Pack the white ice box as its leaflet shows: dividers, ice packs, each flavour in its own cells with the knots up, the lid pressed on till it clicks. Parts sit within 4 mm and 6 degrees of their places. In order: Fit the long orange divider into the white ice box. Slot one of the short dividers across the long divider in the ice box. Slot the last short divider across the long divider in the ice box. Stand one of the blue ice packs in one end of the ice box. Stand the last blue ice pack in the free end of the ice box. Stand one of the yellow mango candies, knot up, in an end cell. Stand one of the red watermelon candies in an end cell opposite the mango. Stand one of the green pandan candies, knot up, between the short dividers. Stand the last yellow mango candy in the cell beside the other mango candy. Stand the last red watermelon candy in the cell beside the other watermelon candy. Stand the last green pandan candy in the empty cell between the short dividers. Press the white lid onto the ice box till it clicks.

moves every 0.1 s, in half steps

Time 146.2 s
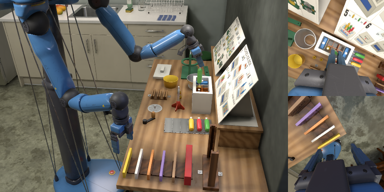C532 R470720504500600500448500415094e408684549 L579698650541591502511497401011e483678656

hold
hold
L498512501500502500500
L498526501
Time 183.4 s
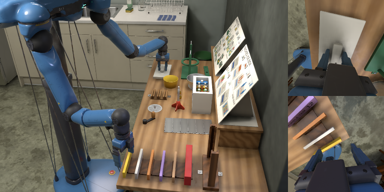C532 R470740504500600500448500415094e408704549 L528759759500600500598500480034e473692700

L497498499500500500466
hold
L500500500
hold
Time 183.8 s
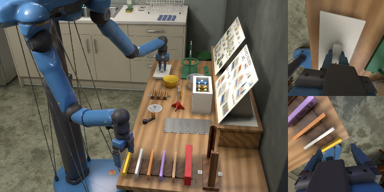C532 R470739504500600500448500415094e408704549 L527759759500600500598500480025e473692700

hold
hold
hold
L500484500
L500464500
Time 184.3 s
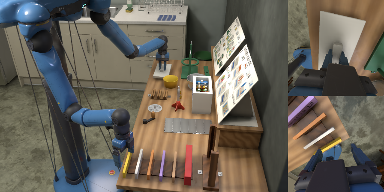C532 R470739504500600500448500415094e408704549 L528756759500600500598500480025e473693700

L504434503500496500500
L507410501500492500500
L517398493500482500500
L527404478500474500500
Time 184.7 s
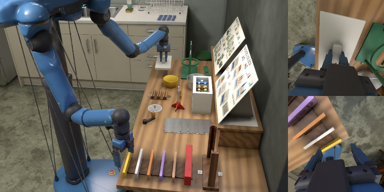C532 R470739504500600500448500415094e408704549 L530737758501600500599499490025e475692700

L535428447500480500500
L537458414501492497500
L532486389502500492500
L526500376503502489500
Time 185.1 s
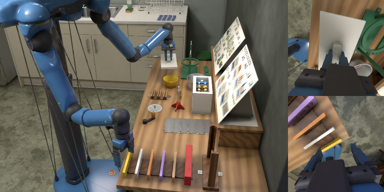C532 R470740504500600500448500415094e408704549 L538730738505600502600496496025e476695692

L516502370505504488500
L506500369504510486500
L503494373504524486500
L510484381507538487500
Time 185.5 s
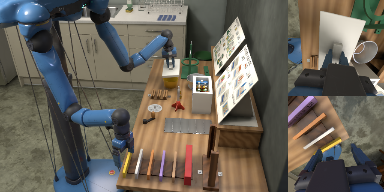C532 R470739504500600500448500415094e408704549 L540728709515599505597486482025e467704676

L534464397507552487500
L563448415506558485500
L590444432500544488500
L608448443494522494500
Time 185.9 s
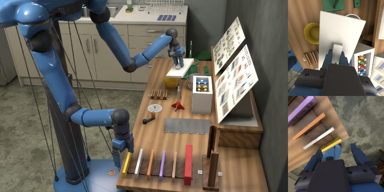C532 R470739504500600500448500415094e408704549 L555718691525597501584479450025e472703671

L614460451491502505500
L613472452493486516500
L597484444496472523500
L579494436498464526500
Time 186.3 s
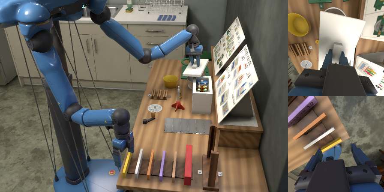C532 R470739504500600500448500415094e408704549 L578713679511599499592489463025e496688670

L553504423499464523500
L528512409501466518500
L508516423500476509500
L500512450499488503500
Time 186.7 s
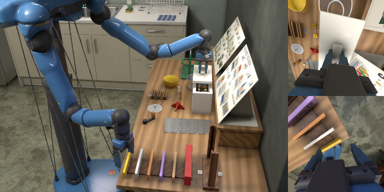C532 R470740504500600500448500415094e408704549 L584716662500600500599500483025e506678662

L498506476500494500500
L499500494
hold
hold
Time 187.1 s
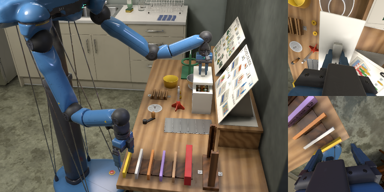C532 R470739504500600500448500415094e408704549 L584717660500600500599500485025e506678660

L497500486
L494502469
L493504454
L493508449
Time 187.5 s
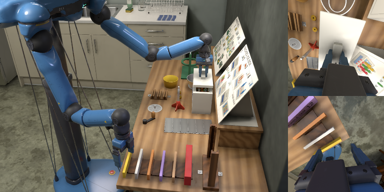C532 R470740504500600500448500415094e408704549 L583717652500600501599500485025e505679657

L495514466
L498522488497500499500
L499522498
L499520503
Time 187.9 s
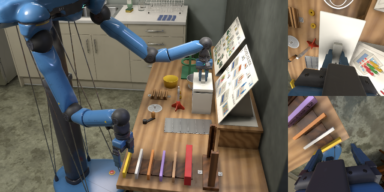C532 R470740504500600500448500415094e408704549 L582722649501600499599499485025e504680655

L498520501
L500522500
L500526500500500500500
L500534500
